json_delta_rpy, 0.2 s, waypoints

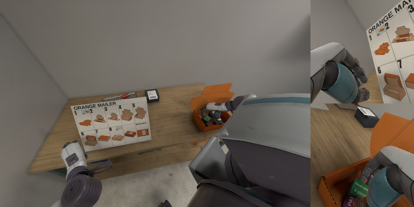R 216 -652 907, 0 1 -100, 100 3 0, 35, tips 21 30 153, 30 85 154, 5 86 154. L 534 93 981, 61 6 -79, -79 -7 -61, 13, tips 21 -42 153, 30 -75 154, 6 -75 154. Base. Head -42 45. Camera 124 -54 1522, 53 -47 -71, -67 -74 0

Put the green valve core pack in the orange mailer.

{"right": {"position": {"x": 0.8, "y": -0.9, "z": -21.0}, "rotation": {"roll": -0.7, "pitch": -0.2, "yaw": -0.1}, "grip": 0.17, "thumb": {"thumb_x": 1.2, "thumb_y": 12.7, "thumb_z": -2.7}, "index": {"index_x": 0.5, "index_y": -9.1, "index_z": -1.9}, "middle": {"middle_x": 0.2, "middle_y": -4.8, "middle_z": -1.3}}, "left": {"position": {"x": 0.4, "y": 0.0, "z": 0.6}, "rotation": {"roll": 0.0, "pitch": -0.1, "yaw": 0.0}, "thumb": {"thumb_x": 0.0, "thumb_y": 0.1, "thumb_z": 0.0}, "index": {"index_x": 0.0, "index_y": 0.1, "index_z": -0.7}}, "base": {"forward": 0.2, "left": 0.1, "turn_left": 0.0}, "head": {"pan": 0.2, "tilt": 0.0}}
